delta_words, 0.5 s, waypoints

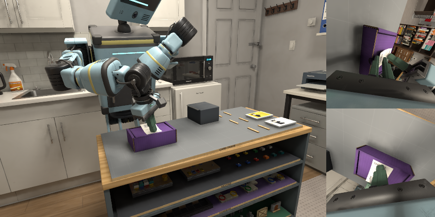R -51 264 656, 15 96 25, -53 29 -80, 0. L -71 257 728, 29 65 -71, 24 -76 -60, 10. Base. Camera 343, -2 28 96, 100 5 0

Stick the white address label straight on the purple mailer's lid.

R left 10 up 3 away 24 tipaway 0 L right 79 up 35 away 43 tipaway 5 cw 8 tipleft 15 open 57
